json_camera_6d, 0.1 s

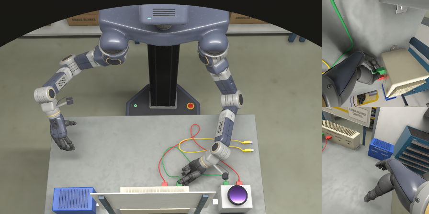R -393 128 1817, 37 37 85, -1 92 -40, 96, tips 15 -12 123, 21 106 124, 4 106 125, -13 107 122, -28 104 102. L 91 340 1831, -86 50 -14, -2 -31 -95, 9, tips 14 -35 124, 25 -60 125, 5 -59 125, -10 -41 62, -21 -40 56. Base. Camera 1866, 0 -40 -92
{"right": {"position": [-0.393, 0.128, 1.817], "rotation": [0.927, -0.141, -0.347, -0.009, 0.918, -0.397], "gripper": 0.096, "thumb": [0.015, -0.012, 0.123], "index": [0.021, 0.106, 0.124], "middle": [0.004, 0.106, 0.125], "ring": [-0.013, 0.107, 0.122], "little": [-0.028, 0.104, 0.102]}, "left": {"position": [0.091, 0.340, 1.831], "rotation": [0.518, 0.810, -0.275, -0.020, -0.310, -0.951], "gripper": 0.009, "thumb": [0.014, -0.035, 0.124], "index": [0.025, -0.060, 0.125], "middle": [0.005, -0.059, 0.125], "ring": [-0.010, -0.041, 0.062], "little": [-0.021, -0.040, 0.056]}, "base": [0.000, 0.000, 0.000]}

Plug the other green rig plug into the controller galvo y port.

{"right": {"position": [-0.393, 0.128, 1.817], "rotation": [0.928, -0.140, -0.346, -0.010, 0.918, -0.397], "gripper": 0.096, "thumb": [0.015, -0.012, 0.123], "index": [0.021, 0.106, 0.124], "middle": [0.004, 0.106, 0.125], "ring": [-0.013, 0.107, 0.122], "little": [-0.028, 0.104, 0.102]}, "left": {"position": [0.091, 0.339, 1.831], "rotation": [0.518, 0.810, -0.276, -0.021, -0.310, -0.950], "gripper": 0.023, "thumb": [0.015, -0.028, 0.124], "index": [0.024, -0.065, 0.125], "middle": [0.006, -0.065, 0.125], "ring": [-0.010, -0.041, 0.064], "little": [-0.021, -0.040, 0.058]}, "base": [0.000, 0.000, 0.000]}
